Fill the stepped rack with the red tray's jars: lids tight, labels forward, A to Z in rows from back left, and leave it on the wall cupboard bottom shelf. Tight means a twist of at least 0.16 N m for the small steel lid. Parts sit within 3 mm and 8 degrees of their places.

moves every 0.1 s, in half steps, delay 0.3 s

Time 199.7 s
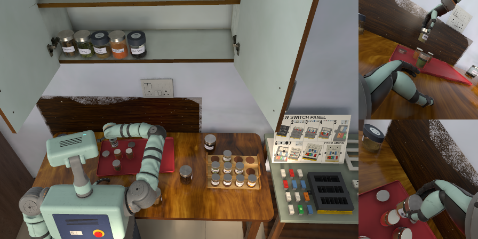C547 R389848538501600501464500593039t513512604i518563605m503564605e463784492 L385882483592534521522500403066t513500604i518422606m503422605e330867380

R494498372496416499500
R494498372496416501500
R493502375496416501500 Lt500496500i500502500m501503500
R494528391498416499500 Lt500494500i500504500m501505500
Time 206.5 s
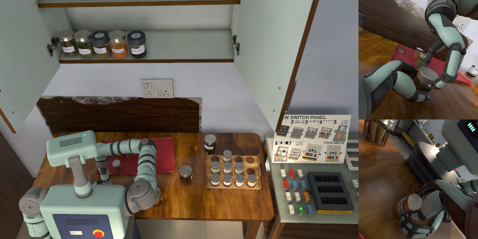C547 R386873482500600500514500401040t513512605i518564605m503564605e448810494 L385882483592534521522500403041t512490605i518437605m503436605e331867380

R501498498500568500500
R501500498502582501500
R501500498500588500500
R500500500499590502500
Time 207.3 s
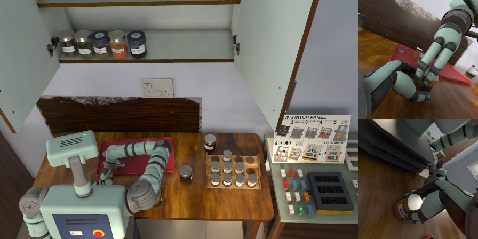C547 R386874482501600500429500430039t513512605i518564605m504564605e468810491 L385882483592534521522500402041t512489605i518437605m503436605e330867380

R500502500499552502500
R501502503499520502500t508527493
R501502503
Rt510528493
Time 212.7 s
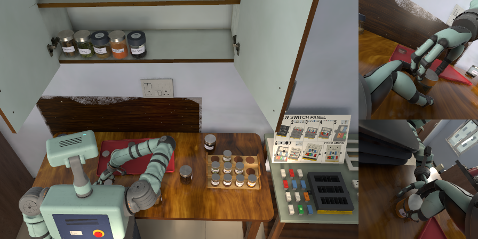C547 R386874482500600500408500461041t513512605i518565605m503566605e473801491 L385882483592534521522500403066t513500604i518422606m504422606e330867380

R499432497500514500500
R499406497500524500500
R499386497500534500500
R503378499498540499500
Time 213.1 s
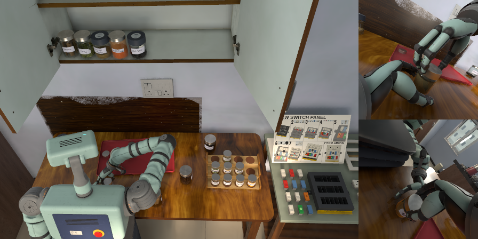C547 R386868482500600500407500464041t513512605i518565605m503566605e474798490 L385882483592534521522500403066t513500604i518422606m504422606e330867380

R518382510498544499500
R540398526500546500500
R568438548500546500500
R592476566500546500500e574484442
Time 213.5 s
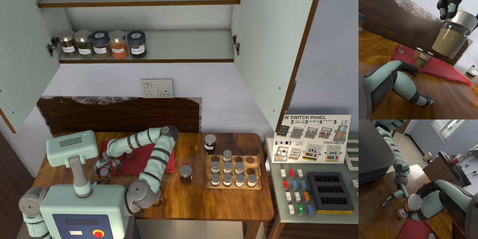C547 R387843483500600500400500491041t512512605i518565605m503566605e478778487 L385882483592534521522500403066t513500604i518422606m504422606e330867380

R602496574500546500500e571500443
R604498574500546500500e564510445
R608498569499544497500e558510445
R612500564499546497500e550506445
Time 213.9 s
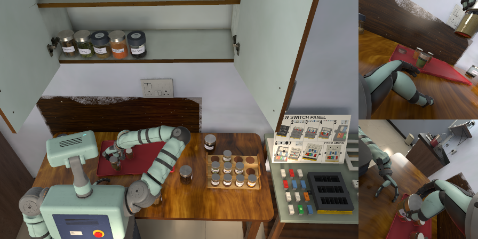C547 R403832495499600500404499527041t512512605i518565605m503566605e492767474 L385882483592534521522500402066t513500604i518422606m504422606e330867380

R614500557501546498500
R618500550501546498500
R622498546501546498500
R621498542501546496500
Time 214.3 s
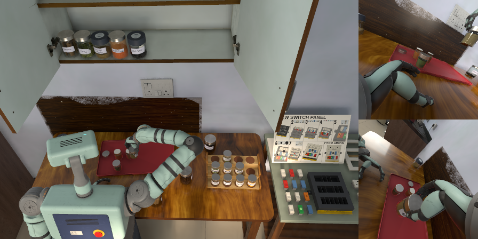C547 R424832509499600499416500555041t512512605i518565605m503566605e506769462 L385882483592534521522500403066t513500604i518422606m504422606e330867380

R623500534501546496500
R626500527501546498500
R627498519499546497500
R627498512499546497500
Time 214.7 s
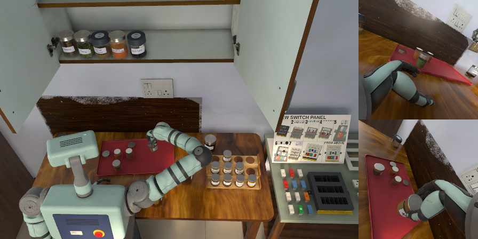C547 R454832520499600500444499583041t512512605i518565605m503566605e514771449 L385882483592534521522500403066t513500604i518422606m504422606e330867380

R628498508501546498500
R629498505501546496500
R630500496499546496500
R629498486499546497500
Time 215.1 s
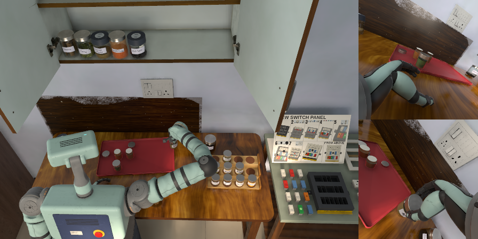C547 R482832524499600500476500597041t512512605i518565605m503566605e519773438 L385882483592534521522500403066t513500604i518422606m504422606e330867380

R627498479499546497500
R626498476499546497500
R619502478501544498500
R610508479499540496500
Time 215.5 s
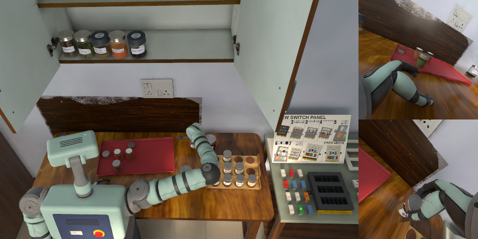C547 R511832523499600500512500599041t512512605i518565605m503566605e521775429 L385882483592534521522500403066t513500604i518422606m504422606e330867380

R577522483499530496500
R539532490499518497500
R515522494499508497500
hold
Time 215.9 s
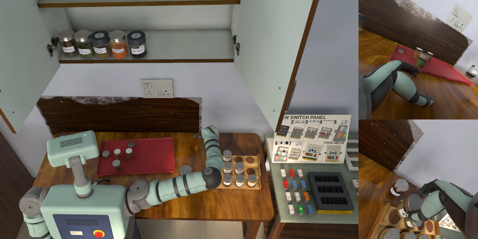C547 R536834519499600500542500591041t512512605i518565605m503566605e522776425 L385882483592534521522500403066t513500604i518422606m504422606e330867380

R499498497
hold
hold
R498514499500502500500
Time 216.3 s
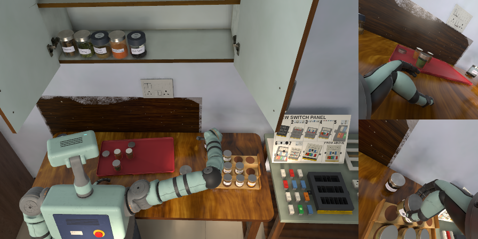C547 R539838518500600500547500588041t512512605i518565605m503566605e522776425 L385882483592534521522500403066t513500604i518422606m504422606e330867380

R496534501500504500500
R496550501500504500500
R496558499500506500500
R499550497
R497536497t501510499i499495500m501497500
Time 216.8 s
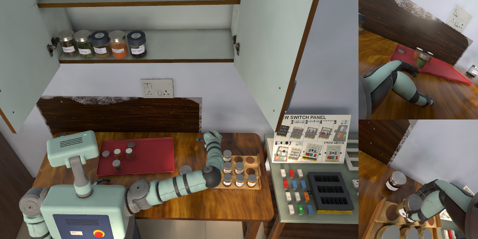C547 R539842518500600500548500588041t512512605i518565605m503566605e522777427 L385882483592534521522500403066t513500604i518422606m504422606e330867380

R497524497t500503500i500498500m500499500
R499518497t500499500i500501500m500501500
R498508499t500499500
Rt500498500i500502500m500502500
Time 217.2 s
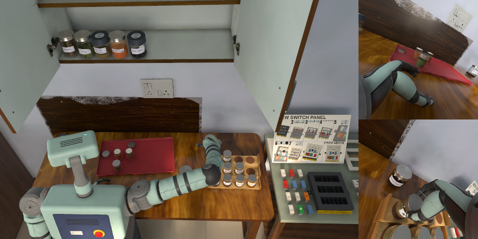C547 R539853519500600500551501586041t512512605i518565605m503566605e522779431 L385882483592534521522500403066t513500604i518422606m504422606e330867380

Rt500498500i500502500m500503500
Rt500494500i500505500m500506500
R499496497t500494500i500507500m500506500
hold
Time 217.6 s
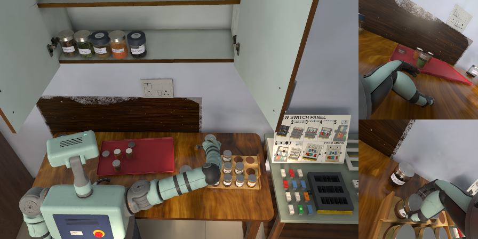C547 R539857519500600500551500586045t512510605i518568605m503568606e522780432 L385882483592534521522500403066t513500604i518422606m504422606e330867380

hold
hold
hold
hold
hold
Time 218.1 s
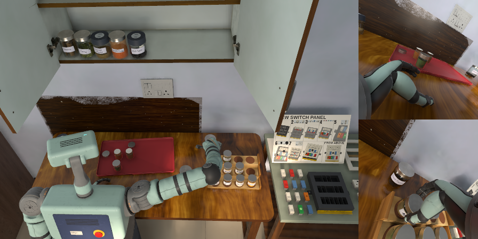C547 R539857519500600500551500586058t512504605i518575605m503574606e522780432 L385882483592534521522500403066t513500604i518422606m504422606e330867380

R496494499
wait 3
R494472500
R481450500500496500500
R443450507500488500500
R406460511500482500500
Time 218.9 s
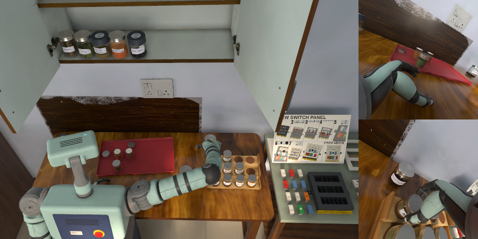C547 R539857519500600500551500586058t512504605i518575605m503574606e522780432 L385882483592534521522500403066t513500604i518422606m504422606e330867380

R381474516500478500500
R370490518500476500500
R367498519500474500500
R366498517499474502500e488496549
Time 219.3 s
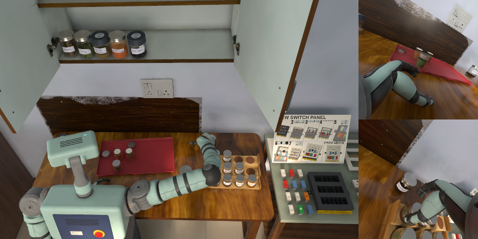C547 R527848520500600500544500590058t512504605i518575605m503574606e522778430 L385882483592534521522500403066t513500604i518422606m504422606e330867380

R366496517499474502500e483494558
R368496517500474500500e479498565
R368498516500474500500
R368496517501474503500
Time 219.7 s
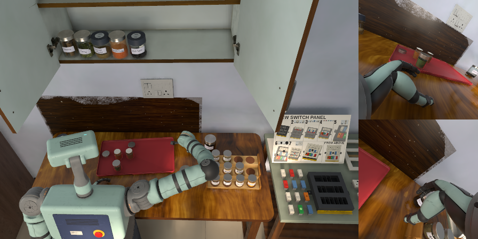C547 R498847525500600500526500597058t512504605i518575605m503574606e520778438 L385882483592534521522500403066t513500604i518422606m504422606e330867380

R368496517501474503500
R368496516500476500500
R368496516500476500500e442498580
R370496518499474502500e432500579
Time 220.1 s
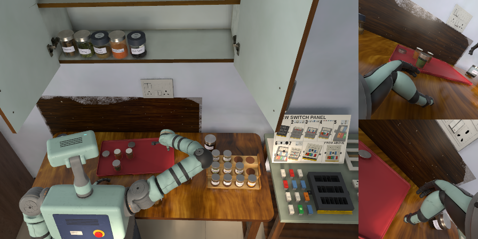C547 R469847529501600500506500600058t512504605i518575605m503574606e514778453 L385882483592534521522500403066t513500604i518422606m504422606e331867380

R370496518499474502500e427508575
R370498516502474501500e422512569
R368496516502474501500e416510563
R368496516501474503500e410510557
